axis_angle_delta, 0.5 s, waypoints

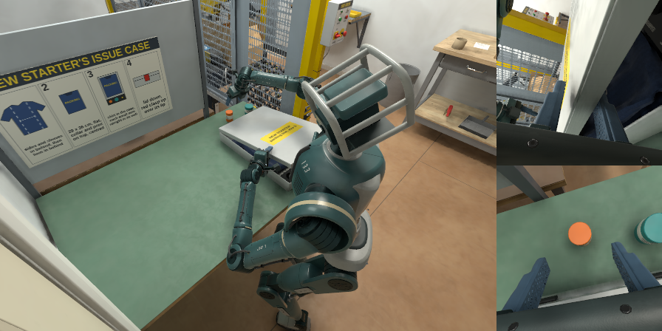R 592 -543 154, 40 -23 -89, -51 -86 0, 74. L 293 -221 136, -12 -98 -18, -11 20 -97, 33. Base. Camera 113 633 907, 22 -68 -70, -94 -33 2

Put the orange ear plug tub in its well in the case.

right position: 1.9 -0.9 -5.0; rotation: -0.36 -0.89 -0.27 0.2
left position: 0.0 0.0 0.1; gripper: 3.3
base: 0.0 0.0 0.0
